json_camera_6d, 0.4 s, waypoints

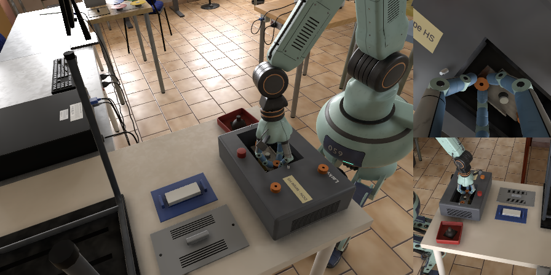R 201 72 796, 19 85 50, -48 -36 80, 20, tips 0 -18 146, 15 8 146, -15 9 146. Base. Camera 664, -9 -75 -65
{"arm": {"position": [0.201, 0.072, 0.796], "rotation": [-0.854, 0.394, -0.341, -0.484, -0.359, 0.798], "gripper": 0.020, "thumb": [0.000, -0.018, 0.146], "index": [0.015, 0.008, 0.146], "middle": [-0.015, 0.009, 0.146]}, "base": [0.000, 0.000, 0.000]}

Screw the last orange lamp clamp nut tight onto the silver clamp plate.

{"arm": {"position": [0.202, 0.071, 0.796], "rotation": [-0.927, -0.177, 0.331, 0.375, -0.463, 0.803], "gripper": 0.004, "thumb": [0.000, -0.008, 0.142], "index": [0.001, 0.002, 0.139], "middle": [-0.003, 0.000, 0.140]}, "base": [0.000, 0.000, 0.000]}
